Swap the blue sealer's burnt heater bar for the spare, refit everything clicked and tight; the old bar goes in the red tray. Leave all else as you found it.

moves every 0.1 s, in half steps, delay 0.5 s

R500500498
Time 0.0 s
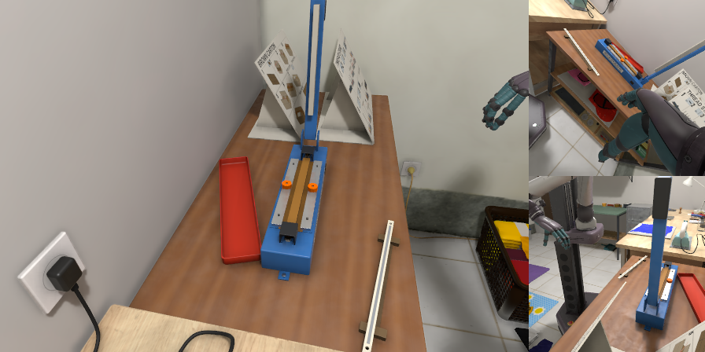C536 R642593420500600500400500499096t515488623i521606624m504606625r487607622l472604602e622507359

hold
Ri501500500r500489501l500498501
Ri502500500m501500500r500458494l502476507
R500498498m502500500r502436467l506446496
Rm502500500r503448447l507438468
Ri501500500r502476454l504461454
Rr501496475l502487462
Rr500500493l500501484
Rt500501500i500499500m500499500r500500496l501500495
R487492494500502500500t500512501i500485501m500488500l501500497
R468482488500506500500i500485501
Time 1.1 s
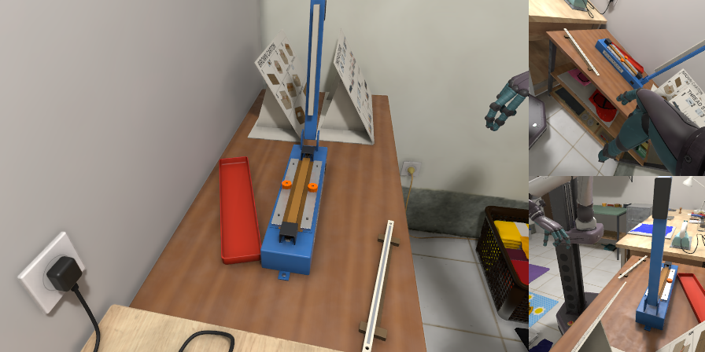C536 R642593420500600500400500499096t515488623i523606624m506606625r489544592l477552599e622507359

R439468477500512500500t500514501i500487500m500488500l500500499
R412458468500518500500t500512500i500489500m500488500
R391452462500522500500t500513500i500488500m500488500
R380450457500524500500t500513500i500488500m500488500
R374452456500524500500t500512500i500488500m500488500
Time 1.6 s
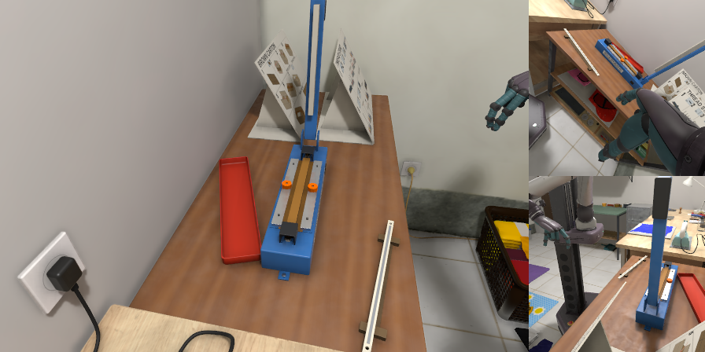C536 R642593420500600500400500500096t515491624i524601625m506604625r490540566l479539561e621507359

R374456456502524500500t500510500i500495500m500488500
R372462456502526500500t500509500i500495500m500493500
R372466454500526502500t500502500i500496500m500495500
R368470453500526502500t500503500m500497500
R368472455500524502500t500505499i500497499m500496499e556484437
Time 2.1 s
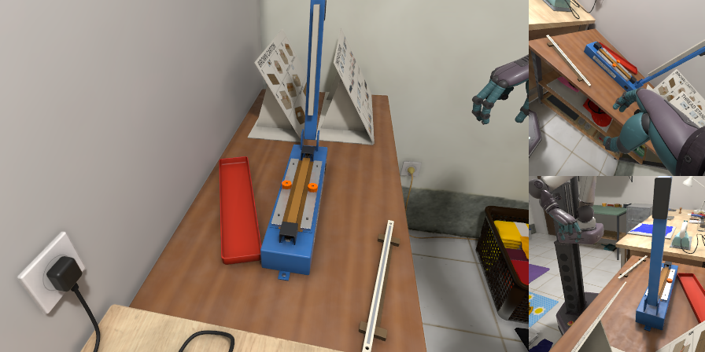C536 R624585414500600500401500512055t515512624i524579625m506583625r490540566l478539560e618499341

R366476455500524500500t502520495i499491498m500489497r500500498l501500498
R366480455502524502500t500507499i500496500m500496499r500500499l500500499
R366482455502524502500t500496501i500502501m500502501r500500501l501500500
R366486455502526502500l500500501
R366488455500526500500
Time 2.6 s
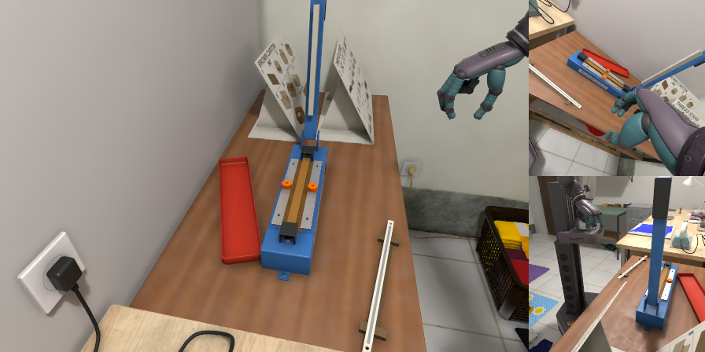C536 R597577405501600500405501530034t515522624i524570625m506571625r490540566l478539560e624492319

R366492453500526500500
R368494455500524502500e408528448
R372496456500524502500e392542437
R383498460500518502500e388552435
R397498463500512500500
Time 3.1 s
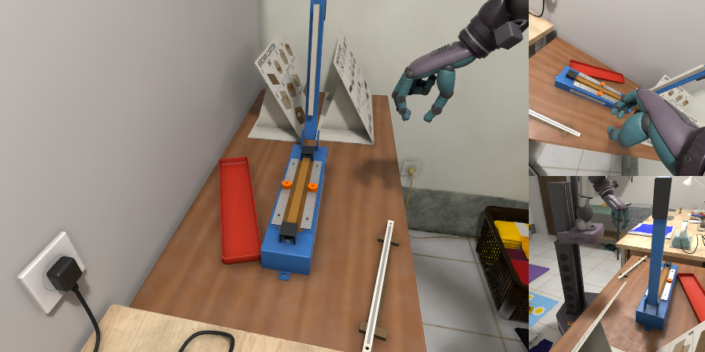C536 R569573396500600500411500546026t515527624i523568625m506568625r490540566l479539559e629491311

R425498474
R460498486
R487500495
R498500500500500502500
R502500500
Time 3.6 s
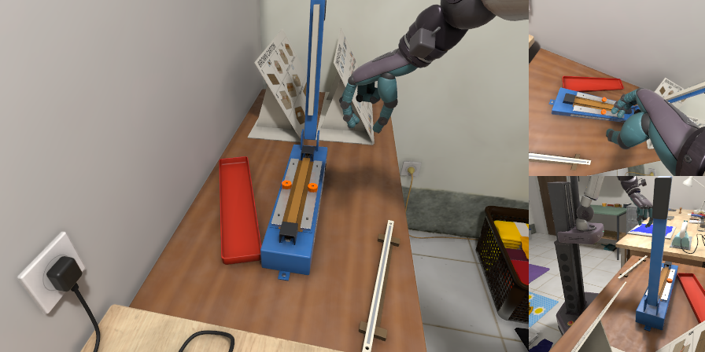C536 R542572387500600500420500560030t515524624i523569626m506569625r490540566l479539560e610498300

hold
hold
hold
R504498501
R506498501
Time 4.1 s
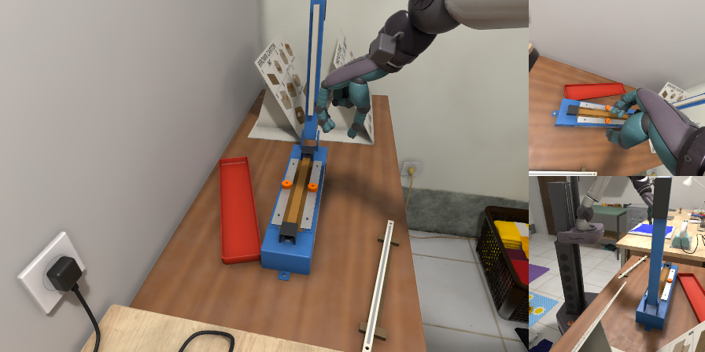C536 R532572384500600500422500562030t515524624i523569626m506569625r490540566l479539560e602503296

hold
hold
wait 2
B501495500
B505483500
B509467500
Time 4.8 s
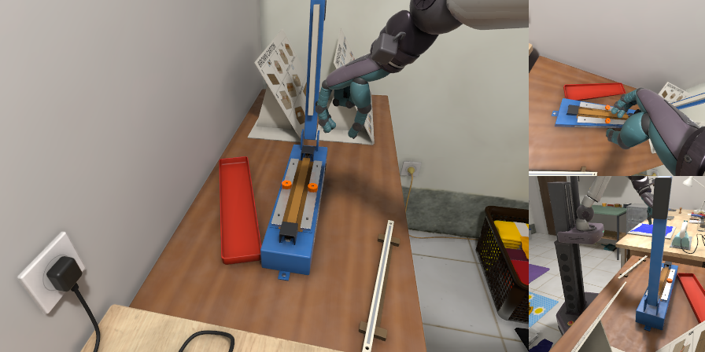C536 R533572384500600500422500562030t515524624i523569626m506569625r490540566l479539560e602502296

B513455500
B514449500
B513452500
B510462500
B506477500
hold
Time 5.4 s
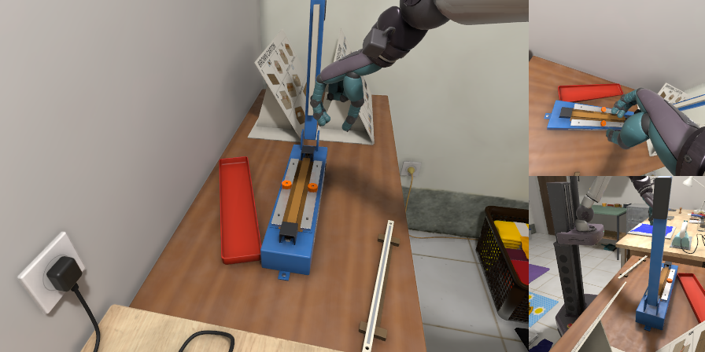C536 R530571392500600500422500562030t515524624i523569626m506569625r490540566l479539560e600502303

hold
hold
hold
hold
hold
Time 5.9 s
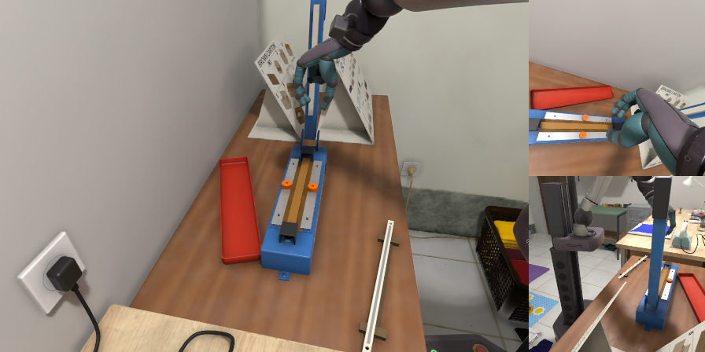C536 R524572414500600500422500562030t515524624i523569626m506569625r490540566l479539560e594502325

hold
R502498500
hold
hold
hold
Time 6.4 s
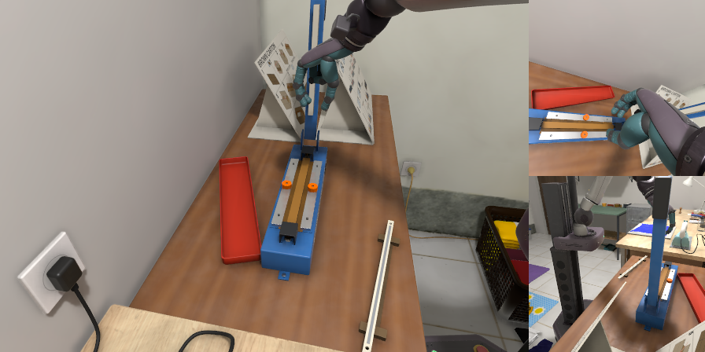C536 R524572412500600500422500562030t515524624i523569626m506569625r490540566l479539560e595502325

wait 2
R502502500
R502512500e500512500
R502526500e500528500
R504542501e500544500
R504556501e498552500
R502564500e496556499
R502562500e498556502
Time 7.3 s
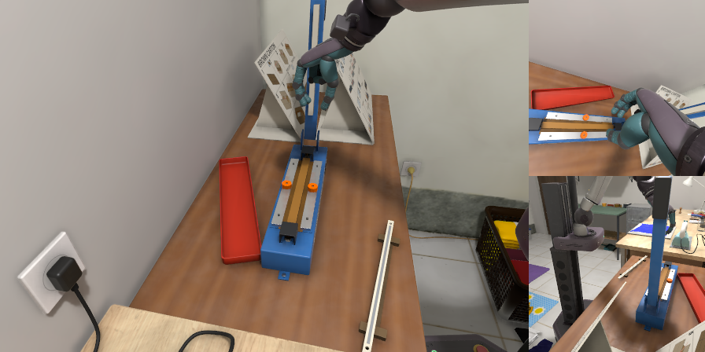C536 R524572412500600500422500562030t515524624i523569626m506569625r490540566l479539560e594502325

R502558500e498556500
R502552500e500554500
R502552500e500554500
R502552500e500554500
R502550500e500554500
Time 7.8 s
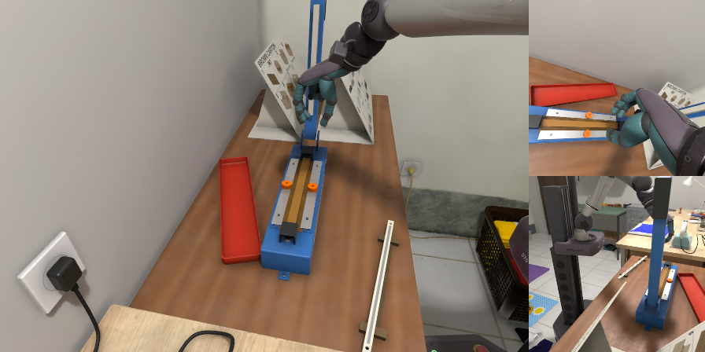C536 R524582412500600500422500562030t515524624i523569626m506569625r490540566l479539560e594511325

R502552500e500554500
R502552500e500554500
R502554500e498554500
R504550503e498554500
R504544503e500552500
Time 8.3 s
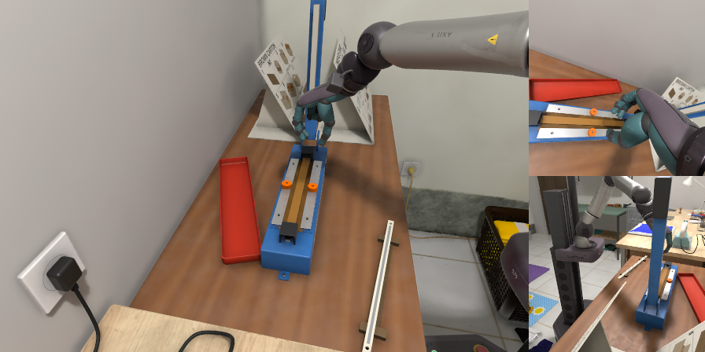C536 R524594412500600500422500562030t515524624i523569626m506569625r490540566l479539560e594522325

R502534500e502548500
hold
hold
hold
hold
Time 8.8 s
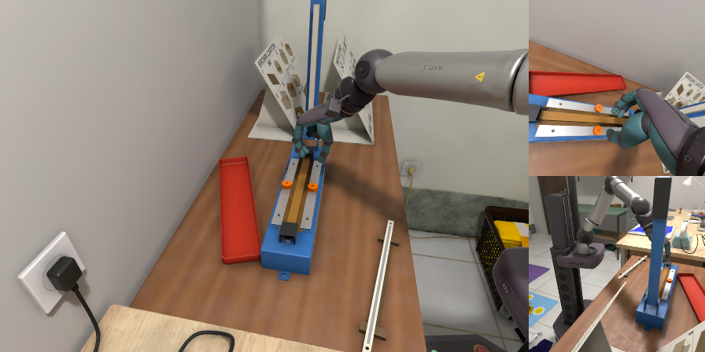C536 R525605412500600500422500562030t515524624i523569626m506569625r490540566l479539560e594533325

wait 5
R502500500
hold
hold
hold
R499502496500496500500
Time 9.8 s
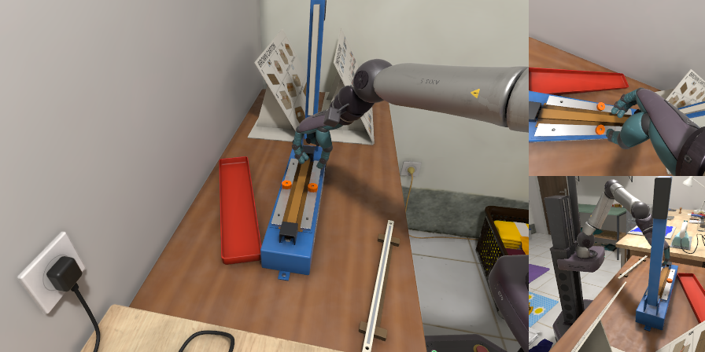C536 R524608412500600500422500562030t515524624i523569626m506569625r490540566l479539560e594539325

R496506491498492502500
R491510482498484502500
R489512473497478504500
R482514464497470506500
R478514453497462508500
R474512444498456512500
R469508439501452516500
R458502441504456525500
R446496460504474535500
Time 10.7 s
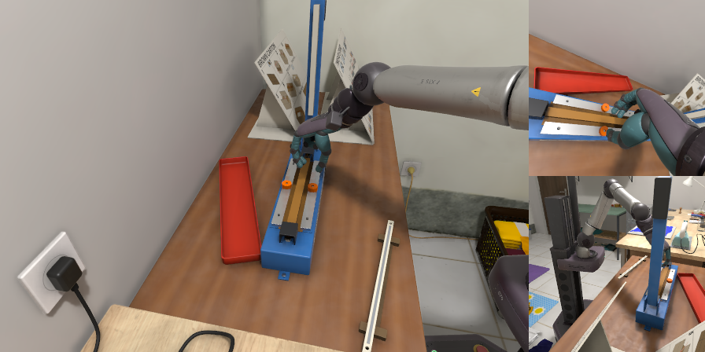C536 R523610410499600499417500556030t515524624i523569626m506569625r490540566l479539560e596538326

R441492489502498543500e525486541
R445488514500520545500e526488547
R460490531499534540500e529488550
R477494536496542534500e530488546
R497502538494550523500e531490542
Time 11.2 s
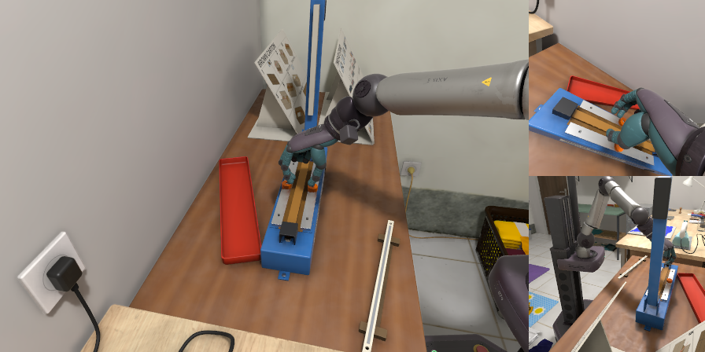C536 R516612399491600497405492529030t515524624i523569626m506569625r490540566l479539560e602534332

R514510543487558514500e530490538
R527512554485566505500e522494533
R533506565489568496500e513498527
R536496568494564487500
R540494558496558479500
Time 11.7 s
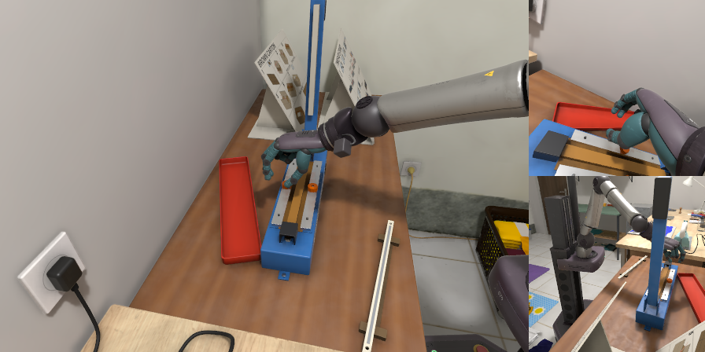C536 R504610400463593501414465538030t515524624i523569626m506569625r490540566l479539560e607532341

R545496543493550474500
R548502525489544472500
R551506511485538471500e501500516
R547506497481530472500e503500517
R545506488480524474500e503500517
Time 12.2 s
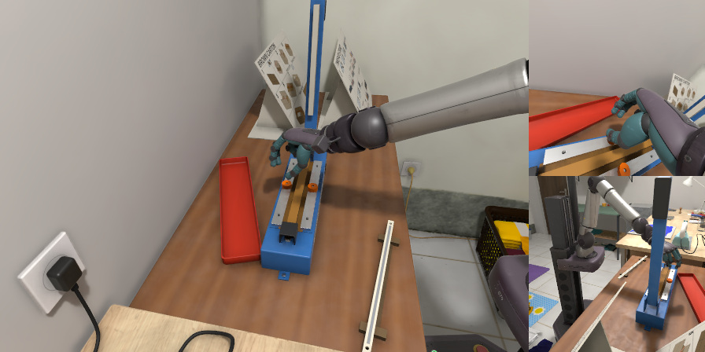C536 R508611412462592512441466574030t515524624i523569626m506569625r490540566l479539560e612530348

R538506481480518478500e502502513
R532504480483514481500e500502510
R524502482484510485500
R519500485490506490500
R512500492493504495500
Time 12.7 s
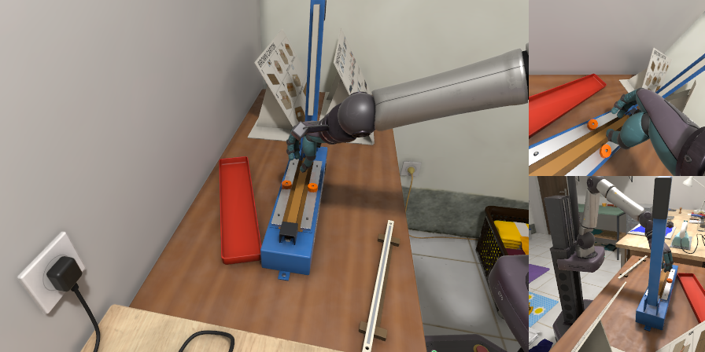C536 R519612418485598513462483591030t515524624i523569626m506569625r490540566l479539560e612531351

hold
hold
hold
hold
R502508498e500508500
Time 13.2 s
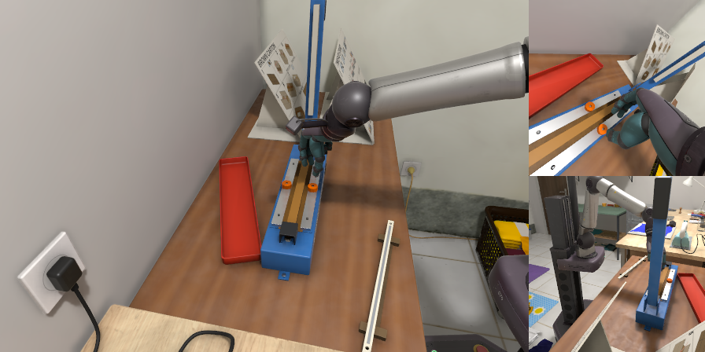C536 R525613414499600501470498596030t515524624i523569626m506569625r490540566l479539560e612531353

R502522498e500524500
R502536498e500538500
R502538500e500542500
R502526500e500530500
R502512500
hold
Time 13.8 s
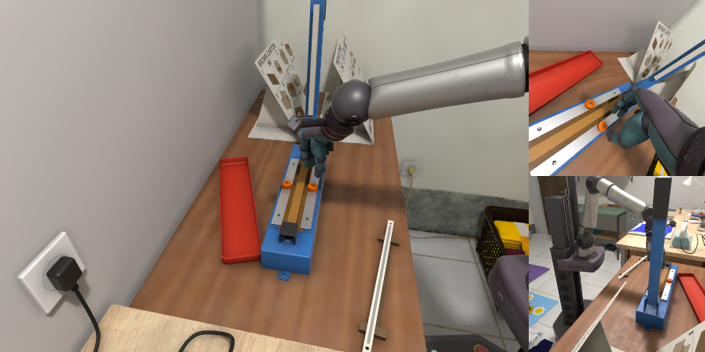C536 R526614413500600500471500596030t515524624i523569626m506569625r490540566l479539560e612531353

hold
hold
hold
hold
hold
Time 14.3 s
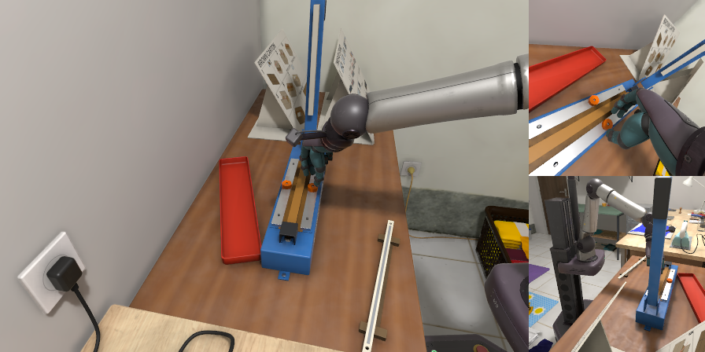C536 R526620413500600500471500596030t515524624i523569626m506569625r490540566l479539560e612537353

R502512500
R504526501
R504536501
R502536498
R502526498
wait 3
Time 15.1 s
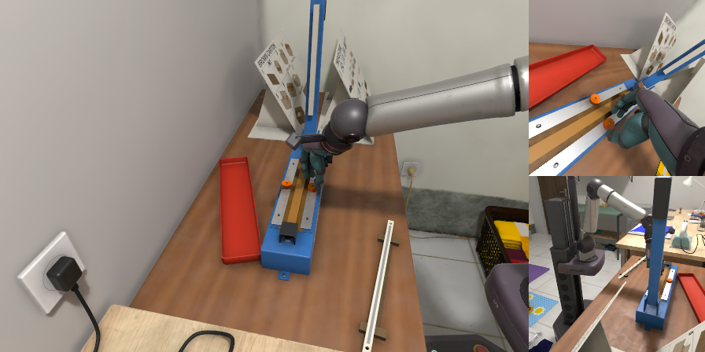C536 R526623413500600500471500596030t515524624i523569626m506569625r490540566l479539560e612538353

hold
Rt500505500i500495500m500495500
hold
Rt500505500i500494500m500495500
Rt500504500i500494500m500495500
Rt500504500i500494500m500495500
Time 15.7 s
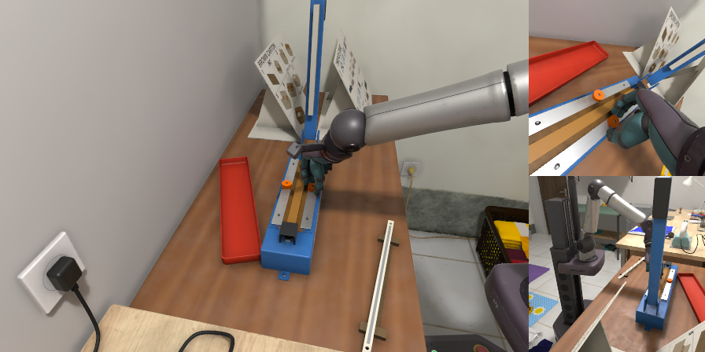C536 R526627413500600500471500596030t515524624i523569626m506569625r490540566l479539560e610538353

Rt499500500i500498500m500499500
Rt501511496i499494497m500495497r500500498l500500499
Rt502523491i498489495m500490494r500500497l501500497
Rt503530487i498485494m500485493
Rr500500497
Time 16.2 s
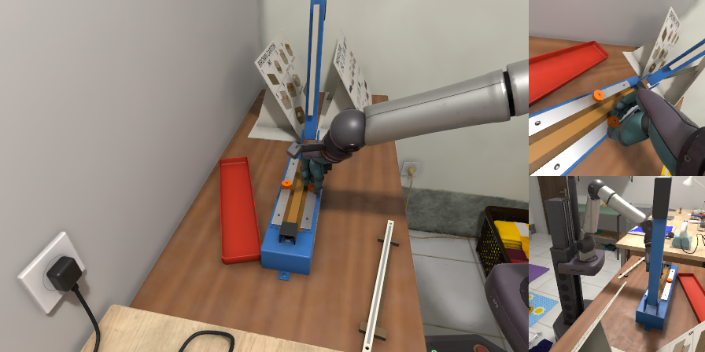C536 R526627413500600500471500596019t515529625i524563626m506564626r490540566l479539560e610538353

Rt502528489m499486494r500500497l501501497
Ri497485495
Rr500500497
Rr500500497l500500498
hold
Rt503528488r500501497l500500498
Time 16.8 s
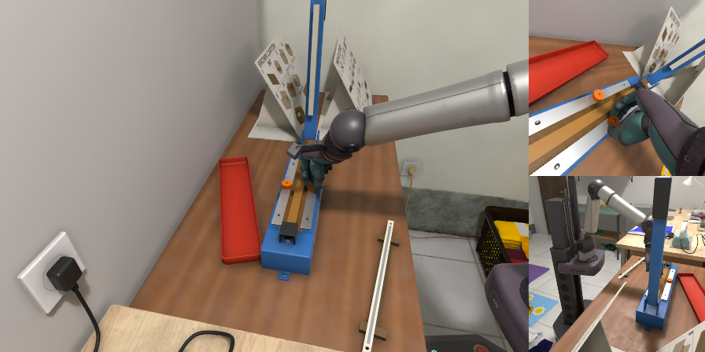C536 R526627413500600500471500596015t516532623i524561625m507563625r490540563l479539557e610538353

hold
hold
Rr500501499l500501499
R502496500
hold
Ri497485494r499501499l500501499
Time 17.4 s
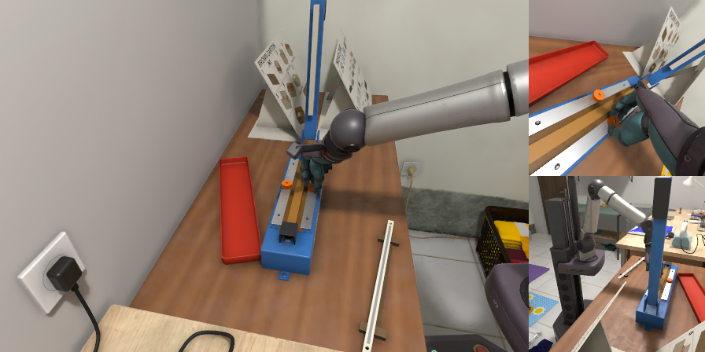C536 R526627413500600500471500596015t516532624i524561625m505562625r490540558l479540553e610538353

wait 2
R502496500500466500500
R502496500500432500500
R502496500500410500500
R502498500500406500500
R502498500502408500500
R502498500502410500500
R502498500502408502500e545516586
R500498500500402502500
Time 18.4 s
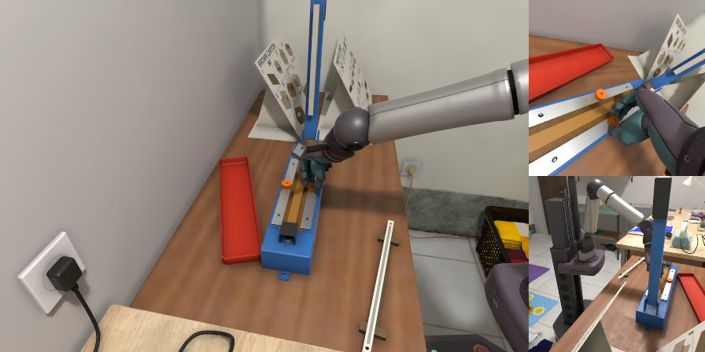C536 R526627413500600500457501590015t516532624i524561625m505562625r490542556l478542551e613537354

R502496500500410502500
R502494500500438502500
R500496500500468502500
hold
R500496498
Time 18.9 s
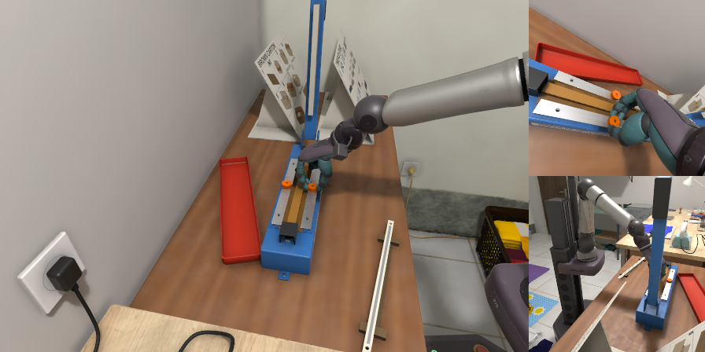C536 R526627413501600500411501545015t516532624i524561625m505562625r490542556l478542551e622538364

hold
Rt502524490i497487495m500489495r500501500
R500494498t501510497i499495498m500495498
Rt500499500i500501500m500501500r500499500
R500494500t500498500i501503500m500503500r500499500
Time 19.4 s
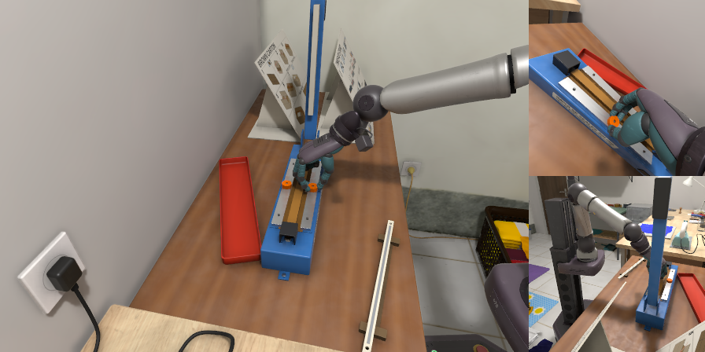C536 R526627413500600500400500506015t516532624i524561625m505562625r490542556l478542551e627542378

Rt500497500i500504500m500503500
hold
R500498502
R490500523500512500500
R481500547500526500500
R510500545500530500500
R552500518500526500500t499504499
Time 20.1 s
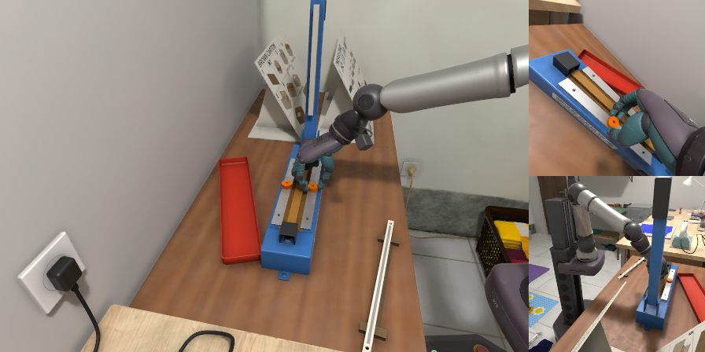C536 R526626413500600500400500506021t516528624i524564625m505564625r490542556l478542551e627542378

R552498481t500502500r500499502l500499501
R517496452502508500500r500499504l501498505
R492498433t499500500m501501500l500499504
R493502415
R477502435i500492499r500500502l500500502
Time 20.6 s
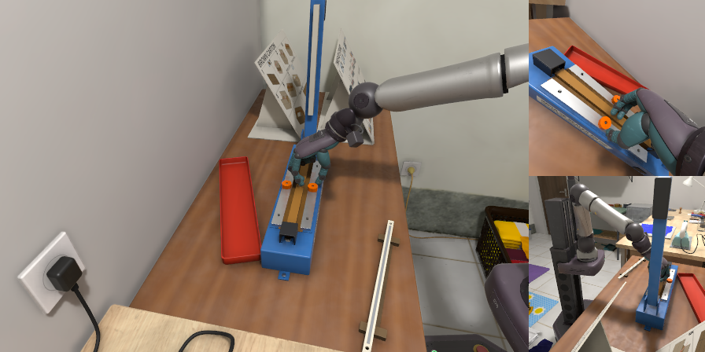C536 R524626419500600500401500516025t516526624i524566625m505565625r490542556l478542551e624542378

R449502468i499494499m501494499l501499502
R455502514i500499500m500490498r500500502l501499502
R487500546i500501500m500497499r500500502
R510500565m500499500r500500502l500500502
R511498575m500501500r500500502
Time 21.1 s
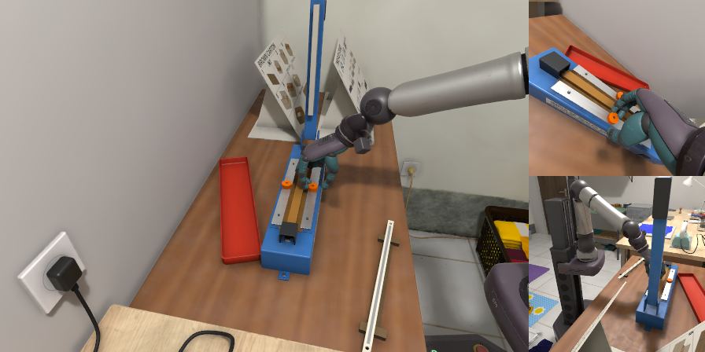C536 R528626412499600501403499524029t515528624i524570626m505572626r490541560l478540555e627538369

R528498558t494501500r500500502l500500502
R558500529t492507499m500501500r500500502
R550500483
R515498452t500501500
R492498433r500500501
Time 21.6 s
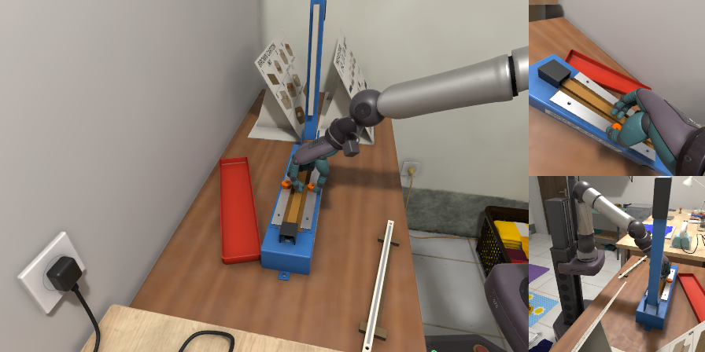C536 R523626412500600500403500523024t520526624i524566625m506565625r490540563l478539557e623540372

R491500415
R477500435t501500500i501492499e493496484
R447502468i500493499
R455502514i500499500m500491498
R488500545m500497499
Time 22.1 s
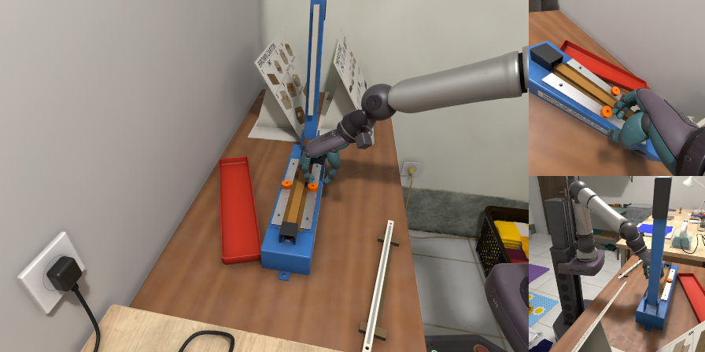C536 R530626418500600501403499524025t514527624i523569626m506566625r490540565l478539559e627539372

R512498565m500499500
R511498573i500501500m500501500
R528498558t494501500
R558500529t492507499
R550498483t497505499
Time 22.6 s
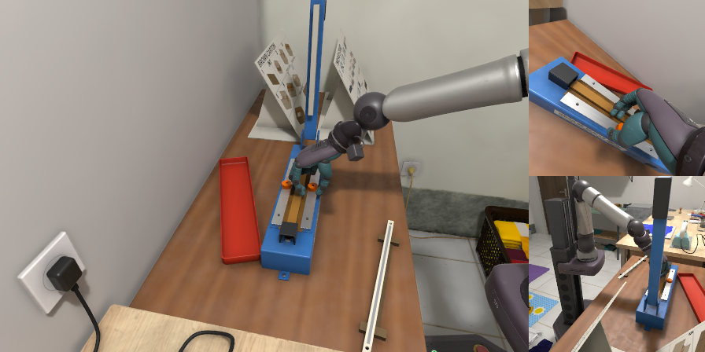C536 R523626408500600501403500523024t515527624i524565625m506567625r490540566l478539559e624539370

R515496452t500502500
R490498431t501500500
R491500415
R477500435i501492499
R447502468i500494499m501493499
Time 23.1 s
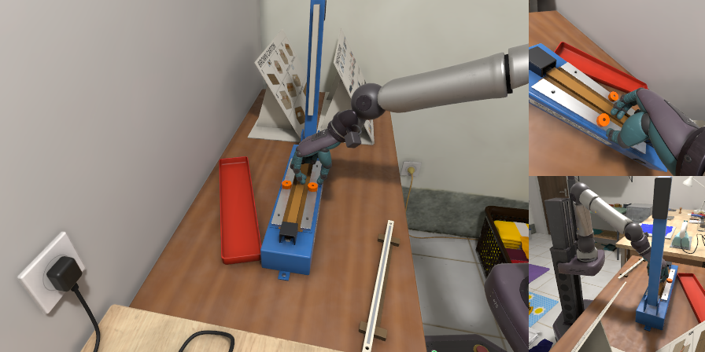C536 R527626419500600500403500523026t515526625i524566625m506566625r490540566l478539559e626541375

R455502514i500499500m501491498
R488500545
R512500565m500499500
R509498573m500501500
R528498560
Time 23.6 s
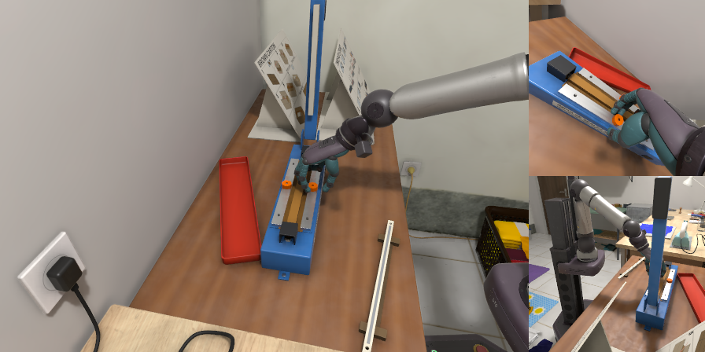C536 R528626408500600501403499523028t514527624i524567625m506574627r490540566l478539559e627538368

R558500529t493507499
R550500483t497505499
R515498452t500502500
R490498431t501500500
R493500415
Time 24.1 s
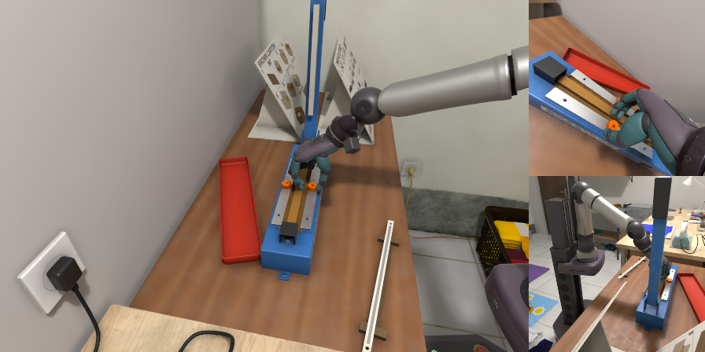C536 R524626415500600500403500523030t520521625i524566625m507565625r490540566l478539559e624541374

R477500435i500492498
R447502468i499494499
R455502514i500499500m500491498e468518541
R488500545m500497500
R510498565i500501500m500499500
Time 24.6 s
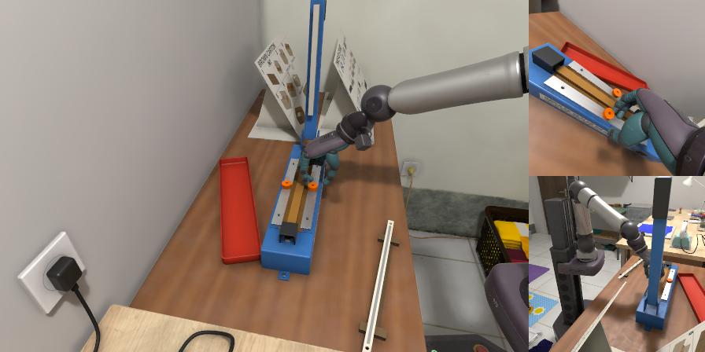C536 R529626415500600501403499524027t514528624i523573626m507566625r490540566l478539559e627539371

R511498575i500501500m500501500
R528498558m500501500
R558500527t493508499
R550498481
R515498452t500501500
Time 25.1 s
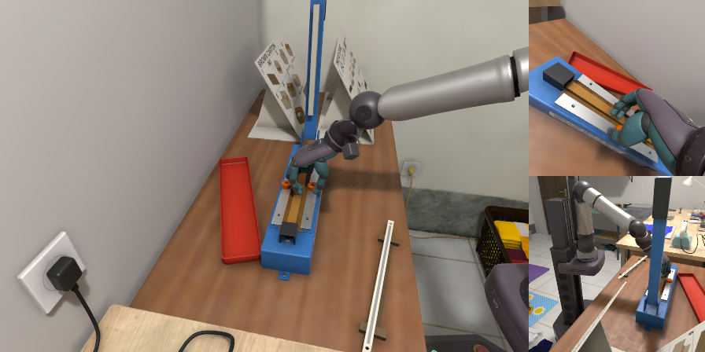C536 R522626410500600500403500523023t515527624i524565625m507565625r490540566l478539559e624540372

R490500433
R491502417
R477500437i501492499
R448500472i500495499
R441500499i500499500m499493499
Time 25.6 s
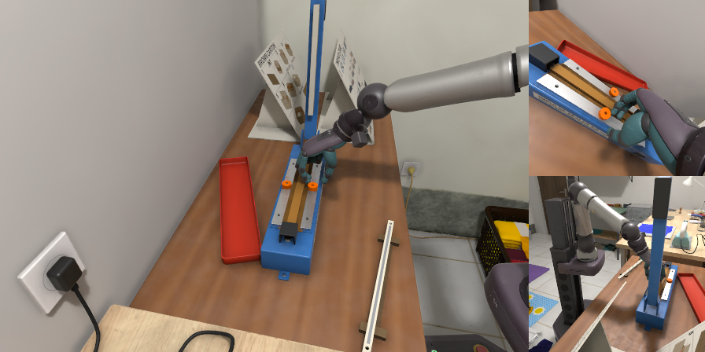C536 R530626419500600500403500523024t514527624i524566625m507566625r490540566l478539559e628540374

R456500506m500498500
hold
Ri500501500m500501500
hold
hold
